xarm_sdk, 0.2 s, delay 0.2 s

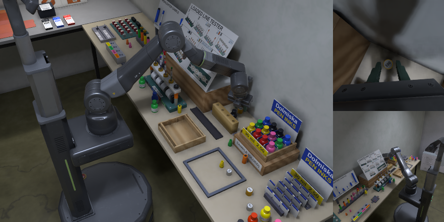R 714 -225 36, 35 20 -91, 50 -87 0, 37. Base. Camera -170 -1174 1088, 33 68 -65, 89 -45 -1
arm.set_servo_cartesian([714.1, -225.4, 35.8, -179.8, -23.9, 30.0])
arm.set_gripper_position(288)
base.move(0.0, 0.0, 0.0)

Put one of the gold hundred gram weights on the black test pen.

arm.set_servo_cartesian([714.2, -225.7, 19.6, -179.8, -23.9, 30.0])
base.move(0.0, 0.1, 0.0)
